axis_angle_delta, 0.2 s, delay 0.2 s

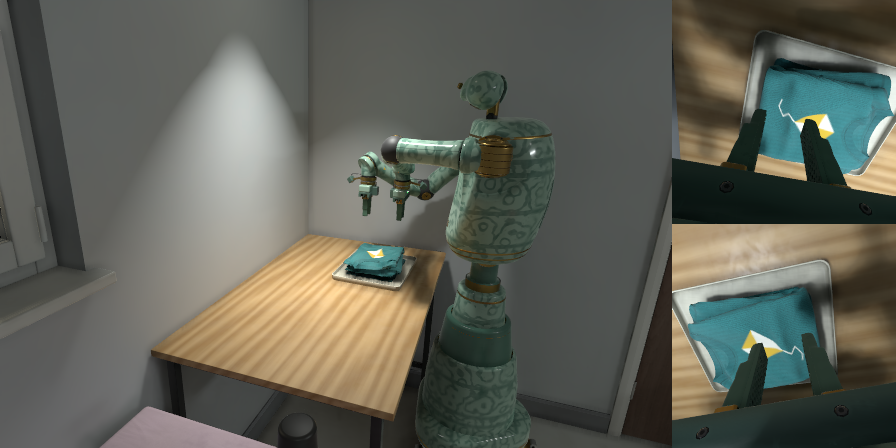R 483 -148 219, 0 7 -100, -9 -99 -7, 35. L 338 -134 219, 0 -4 -100, 10 99 -4, 35. Base. Camera 162 1559 704, 25 -92 -30, -96 -26 2

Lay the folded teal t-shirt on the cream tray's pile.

right position: 0.0 0.0 3.8; rotation: -0.79 0.02 -0.61 0.1
left position: 0.0 0.1 3.9
base: 0.0 0.0 0.0
